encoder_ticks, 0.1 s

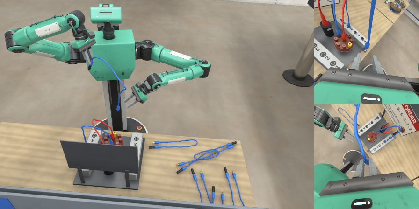R joints 132 34 -84 97 125 -98 22, 474 -100 547, 16 19 -97, 76 -65 0, 15. L joints 85 56 -80 125 106 -47 -4, 483 73 254, 9 -77 -64, -94 -28 21, 34. Torso joints 657. Base. Camera 1588 13 1219, -73 16 -66, 18 98 4
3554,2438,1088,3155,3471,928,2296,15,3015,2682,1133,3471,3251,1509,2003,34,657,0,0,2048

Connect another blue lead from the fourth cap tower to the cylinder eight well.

3555,2439,1088,3156,3471,928,2297,0,3003,2666,1135,3458,3266,1507,1980,34,657,0,0,2048
